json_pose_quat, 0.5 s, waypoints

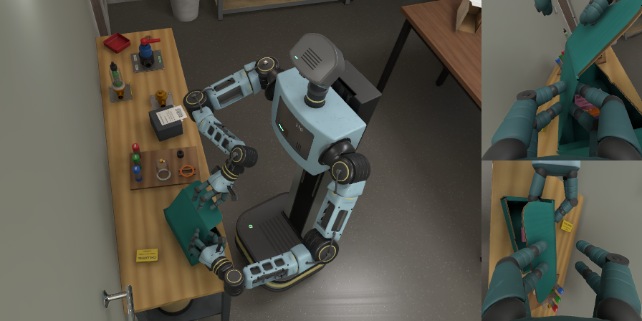R 473 34 229, 66 1 -75, 75 1 66, 40, tips 19 -28 131, 19 29 131, -19 29 131, -19 -28 131. L 533 87 138, 11 -98 -18, -87 -1 -50, 2, tips 18 19 128, 19 1 127, -19 -4 128, -19 14 129. Base. Camera 768 670 1470, -32 -48 -82, -86 50 5
{"right": {"position": [0.473, 0.034, 0.229], "rotation": [0.247, 0.657, 0.667, 0.250], "gripper": 0.040, "thumb": [0.019, -0.028, 0.131], "index": [0.019, 0.029, 0.131], "middle": [-0.019, 0.029, 0.131], "ring": [-0.019, -0.028, 0.131]}, "left": {"position": [0.533, 0.087, 0.138], "rotation": [0.284, 0.419, -0.644, 0.574], "gripper": 0.002, "thumb": [0.018, 0.019, 0.128], "index": [0.019, 0.001, 0.127], "middle": [-0.019, -0.004, 0.128], "ring": [-0.019, 0.014, 0.129]}, "base": [0.000, 0.000, 0.000]}

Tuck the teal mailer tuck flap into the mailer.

{"right": {"position": [0.468, 0.034, 0.218], "rotation": [0.264, 0.651, 0.660, 0.266], "gripper": 0.043, "thumb": [0.019, -0.030, 0.132], "middle": [-0.019, 0.030, 0.131], "ring": [-0.019, -0.030, 0.131]}, "left": {"position": [0.535, 0.088, 0.138], "rotation": [0.287, 0.423, -0.640, 0.573], "gripper": 0.000, "thumb": [0.018, 0.006, 0.125], "index": [0.019, 0.018, 0.116], "middle": [-0.019, 0.017, 0.114], "ring": [-0.019, -0.009, 0.116]}}
